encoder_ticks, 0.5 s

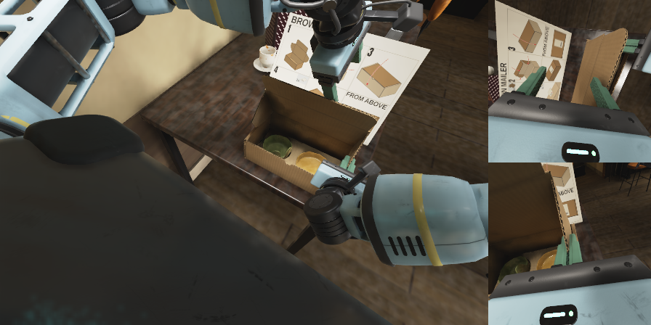R joints 124 0 -134 106 -164 88 136, 564 -9 134, 95 2 -33, 2 -100 0, 2. L joints 130 33 -91 100 -103 69 -21, 605 91 309, 48 -23 -84, -87 -3 -49, 85. Torso joints 379. Base. Head 35 57. Camera 182 40 568, 45 31 -84, 58 -82 0
3460,2048,518,3250,183,3044,3600,2,3522,2428,1013,3191,877,2838,1807,85,379,0,0,2048,2449,2695

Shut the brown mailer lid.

3459,2043,516,3246,183,3053,3600,0,3482,2443,1002,3246,885,2844,1848,85,379,0,0,2048,2448,2695
